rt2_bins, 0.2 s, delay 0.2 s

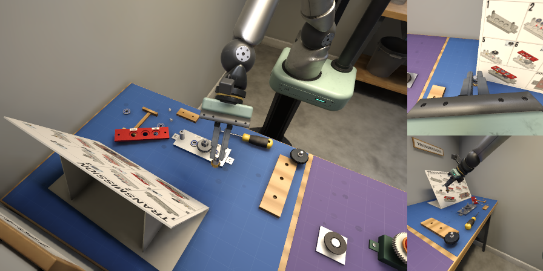R 690 -104 1048, 73 18 -67, 24 -97 0, 9. Camera 977 -17 1496, -56 -25 -79, -45 89 5

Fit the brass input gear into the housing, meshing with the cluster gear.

0 98 116 108 129 125 146 255
